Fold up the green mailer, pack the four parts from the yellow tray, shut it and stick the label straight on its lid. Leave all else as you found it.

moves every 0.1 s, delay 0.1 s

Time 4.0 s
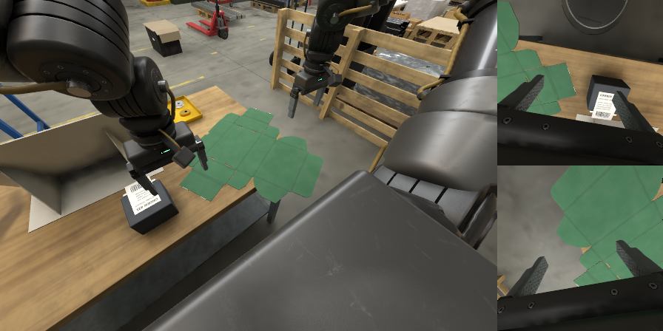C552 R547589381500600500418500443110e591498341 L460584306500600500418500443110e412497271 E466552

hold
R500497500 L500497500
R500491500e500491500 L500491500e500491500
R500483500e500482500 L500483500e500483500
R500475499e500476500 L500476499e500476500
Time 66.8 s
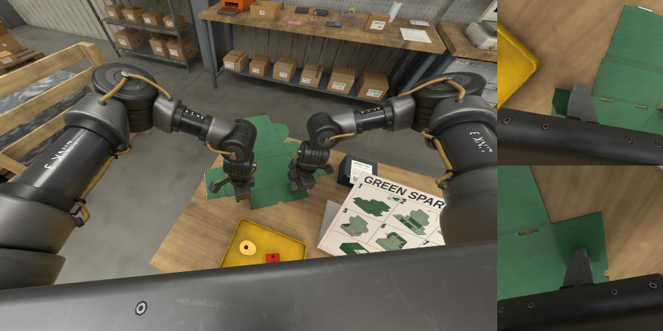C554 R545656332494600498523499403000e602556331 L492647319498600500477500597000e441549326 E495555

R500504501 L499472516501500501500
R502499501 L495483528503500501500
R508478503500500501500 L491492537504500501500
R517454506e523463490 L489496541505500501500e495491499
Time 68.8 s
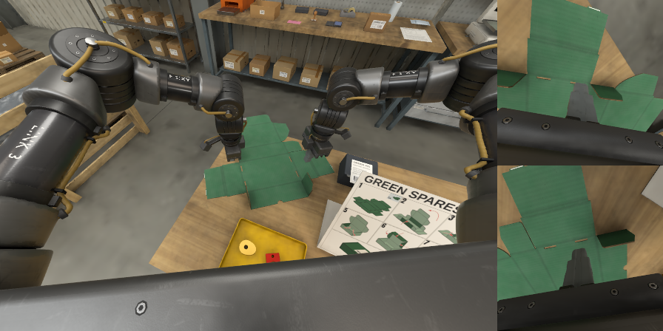C554 R556635352496600499524500403000e608540328 L484634352495599513477486596000e436538326 E495555

R500500527501500499500 L495501516502500501500
R500500552501500497500e469496514 L492502530504500501500
R500500568501500496500 L490506538505500501500
R501500571501500497500 L491511537505500501500
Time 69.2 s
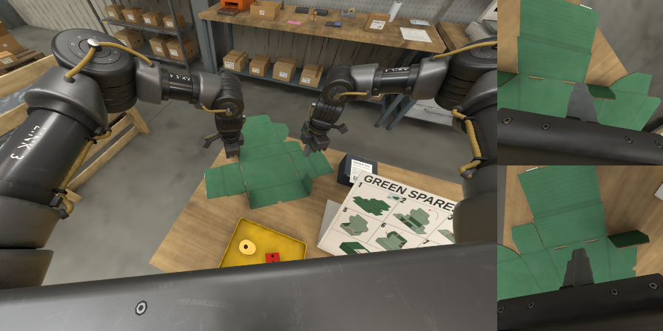C554 R556635362497600499523500403000e602540330 L482635359494599516477483596000e436538326 E495555

R509508565501500497500 L493518529
R518518555 L498525520503500500500e509519501
R524536536 L502532511
R524546518 L504535504
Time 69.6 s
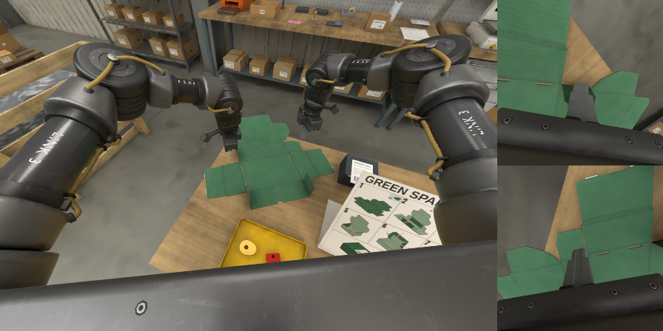C554 R560639388501600499523499403000e584545336 L480641370493598520477479595000e440544326 E495555

R516537505501500499500 L503525501
R507516502 L502510500
R501502500
hold
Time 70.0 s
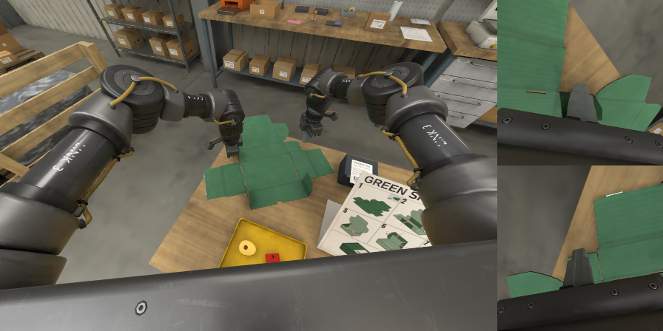C554 R566652392501600500523499403000e578556337 L480651371493597521477478595000e442552326 E495555

hold
hold
hold
R501500499 L501499499
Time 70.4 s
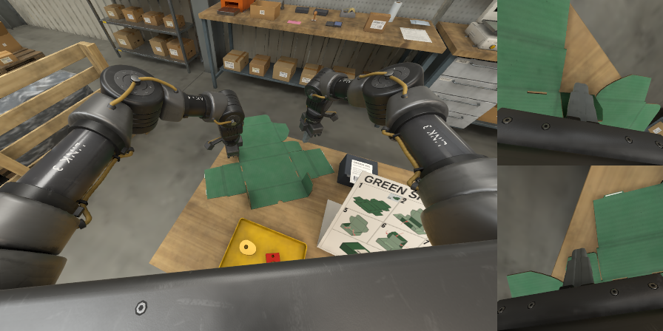C554 R566652392502600500523500403000e579556337 L480651371493597522477478595000e442552326 E495555

hold
hold
hold
hold
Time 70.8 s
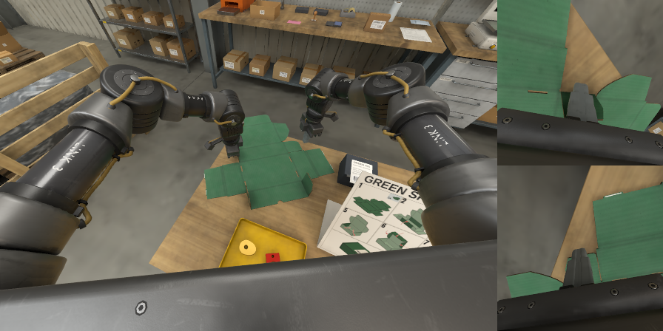C554 R566652392502600500523500403000e579555337 L481651371493597522477477595000e442552326 E495555

R500512501 L502506502
R500523501 L504512502
R499524500 L505517502
R498514501 L505516503500501501500
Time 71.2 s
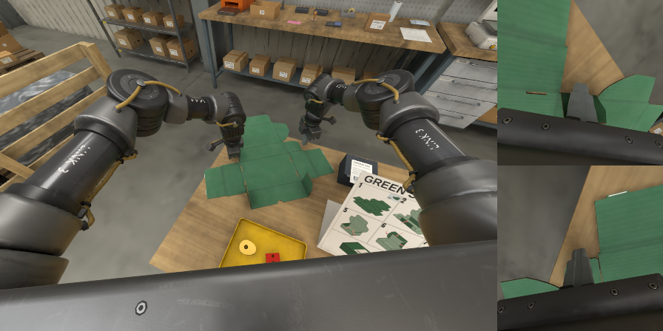C554 R566657392502600500524500403000e577559337 L482654372493597521477478595000e444554326 E495555

R496505500 L506513503
R494503499 L506509502
R492503498 L506505502
R490503498 L506502502
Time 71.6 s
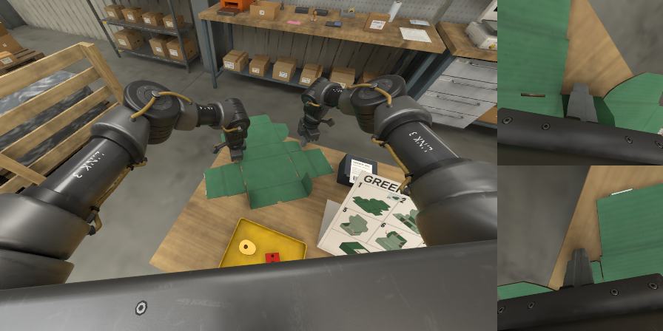C554 R565659393502600501523500403000e575562337 L484659373492597521478477595000e448559325 E495555

R490503498 L507502502500500499500
R491503498 L507502502
hold
hold
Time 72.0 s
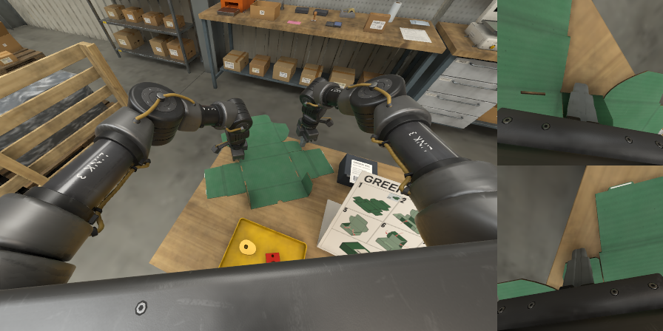C554 R564659392503600501523500403000e575562337 L485659373492597521478478595000e450559325 E495555

hold
hold
hold
R490501498
R489498498
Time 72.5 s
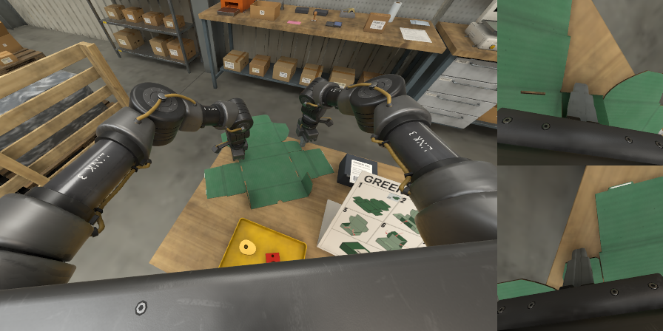C554 R564659392504600501523500403000e575562338 L485659373491597521478477595000e451559325 E495555

R489494498
R488490499
R487485498
R484482497
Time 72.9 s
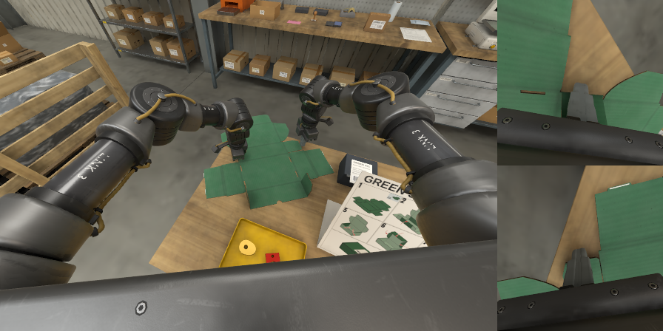C554 R564657392504600501523500403000e575560337 L484659373491597521478477595000e451559325 E495555

R480479496 L506502501
R476478495 L505502500
R474480494 L504502500
R476483495500499502500 L501502500
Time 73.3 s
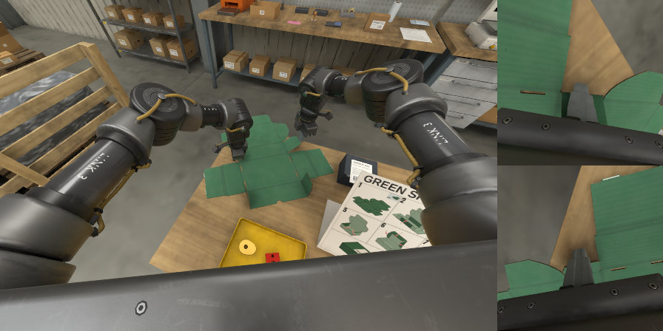C554 R559648391503600501523500403000e577553338 L485659374491597521478477595000e451559325 E495555

R482487496504500503500
R485491497508500504500
R481495495511500505500
R474497494511500506500
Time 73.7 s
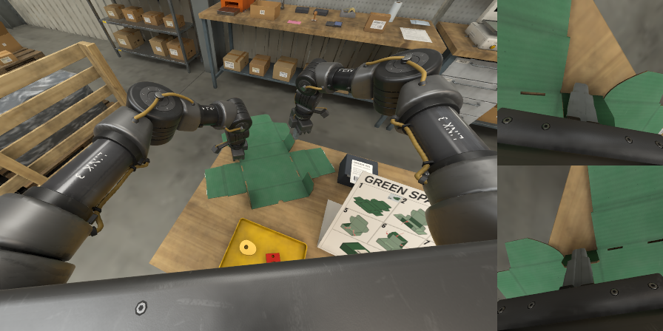C554 R551643389500600506523506403000e581549337 L485659373493597521478478595000e450559325 E495555

R470502493511500506500
R471508493511500506500
R474515494512500506500
R479520495511501505500e506516498
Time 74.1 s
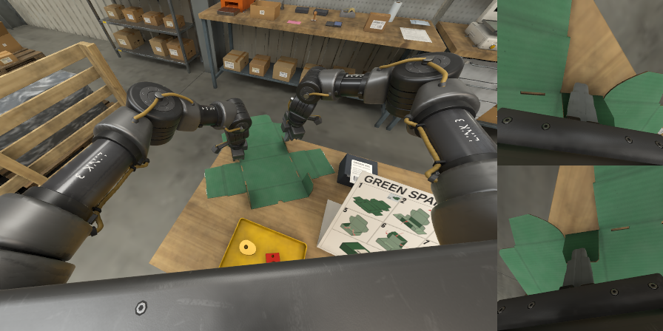C554 R540643386492597522522523405000e588550336 L485659373493597521478478595000e450559325 E495555

R484522496511501505500e507518497
R487522496510500505500e506518497 L499500500
R492519497508500504500e508518496 L495491499
R496514498505500503500e505514497 L490481497
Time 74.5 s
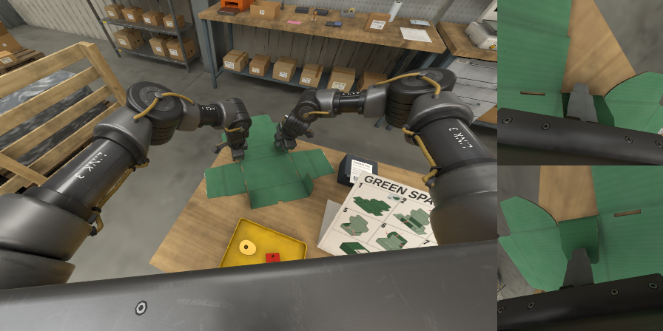C554 R533651385486592536519539410000e591557334 L485659373493597521478478595000e450559325 E495555

R499509499 L486473497
R500506500 L487473496
L491472497
R501499500 L496472498
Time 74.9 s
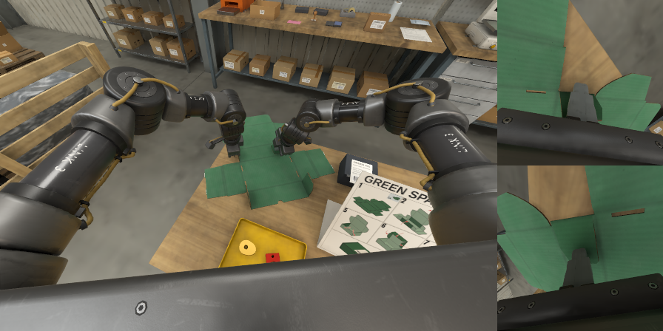C554 R532655384484590541518543412000e592561334 L481650372493597522478477595000e442551326 E495555

R507479502498500500500 L500472498
R515457503494500500510 L501472497499500500510
R524445503489499498507 L503477490
R526451497484498496526e502458500 L506484483499500499518e499492500
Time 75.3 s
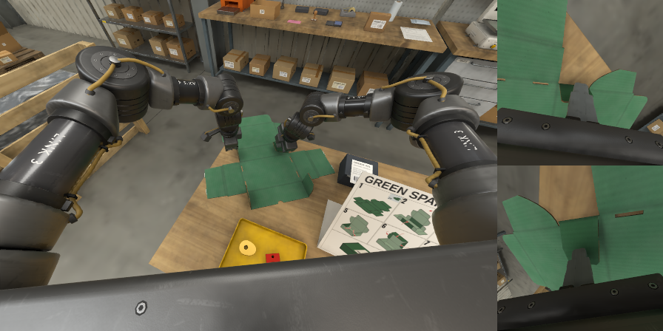C554 R535648385483591538518541410000e595555333 L480639371493597521478478595002e439543326 E495555

R508469478483498496500 L508493477499500499500e495490499
R484487457483499498540 L510497475498500498510
R468497443484499499540 L510499473498500498500
R465499441485498499540 L511500472498500498511
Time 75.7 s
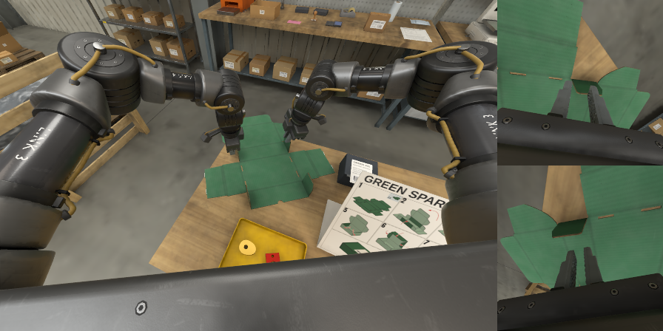C554 R538634377486597518521520404021e594544333 L483634363495598520478479595030e437539326 E495555

R468507446487498500528 L510501471498500498500
R473518454488499500500 L511501470498500498511
R484531472e485519505 L511502471498500498500
R493540488496500500500 L512502472498500498511
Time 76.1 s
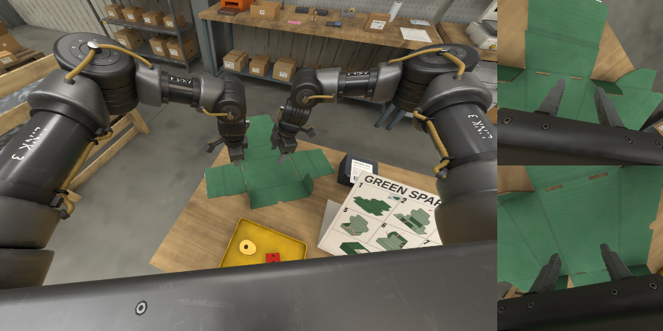C554 R526637356486599500523503403064e588546336 L487634352497598518477482596052e436540326 E495555

R499544497 L511502472498500498500
R500543499 L512501471498500498510
R500530499 L512501471
R500516500 L511501471498500499511e507501500
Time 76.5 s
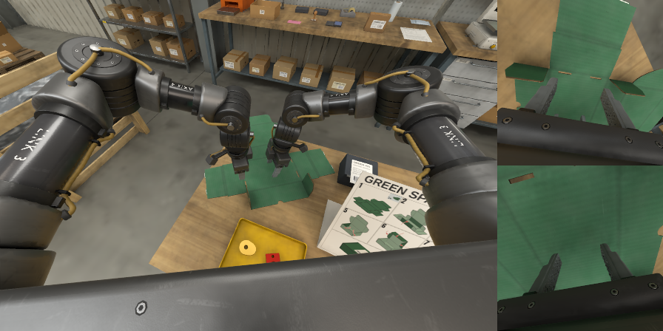C554 R524654353487599496523500403064e584557336 L492635340500599516477485596073e437541326 E495555

R500507500 L511501470498500498500e507501500
R500506500 L511501471498500498511e507502500
R500509499 L511502471498500498500e508503500
R500513499 L510503474498500498500e510503499
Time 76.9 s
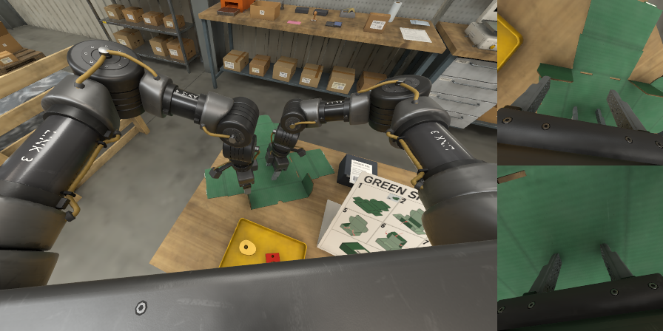C554 R524658354486599497523500403064e583560336 L496636329503599514476487596095e440542326 E495555

L506502484e507500499
L503501494e502501500
R500513499
hold
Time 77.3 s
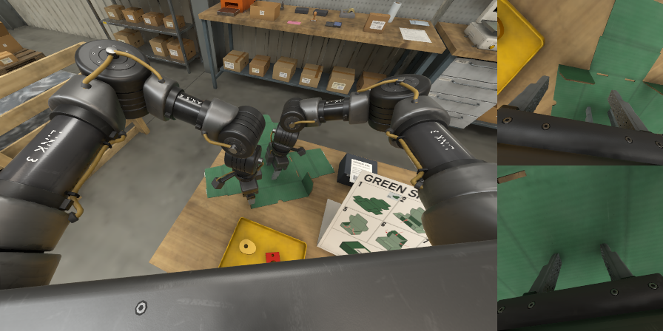C554 R524658354487599497523500403064e583560337 L499635322504599513476489596095e443542327 E495555

hold
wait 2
L499501504
L499501505
hold
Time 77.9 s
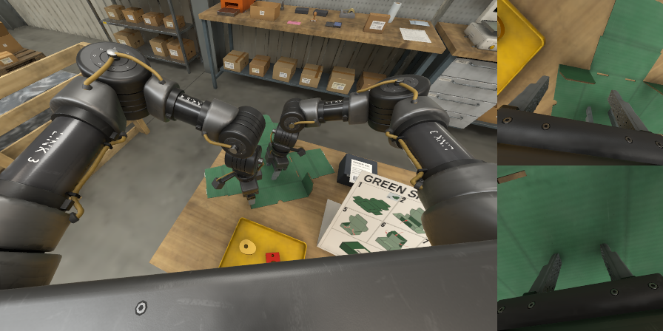C554 R524658354487599497523500403064e583560337 L499636322504599512476489596095e443542327 E495555

hold
hold
L500516502
L500532502499501500500
